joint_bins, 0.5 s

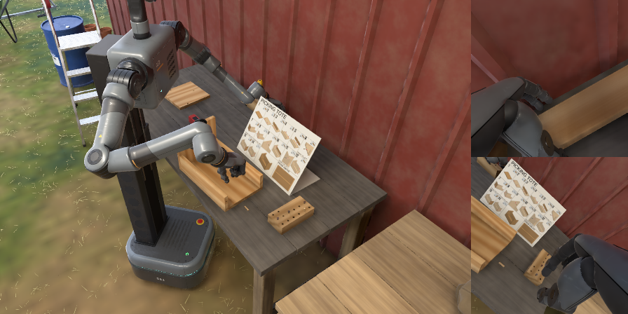R joints -2 61 10 119 87 -79 -32, 479 -347 1136, 0 -1 -100, 58 82 0, 8, tips 17 29 123, 25 63 125, 6 44 75, -13 40 66. L joints 5 52 -40 65 5 -27 102, 515 514 805, 16 -14 -98, -67 -74 0, 84, tips 17 4 124, 28 -97 125, 6 -97 125, -17 -97 121. Torso joints 837. Base. Camera 735 -1257 2048, -19 73 -66, 97 24 -1

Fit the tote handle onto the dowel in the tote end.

128 128 128 128 128 128 128 21 128 128 128 128 128 128 128 128 128 128 128 128 149 111 123 118 130 113 122 223 128 128 128 128 128 128 128 128 128 128 128 128 128 128 128 128
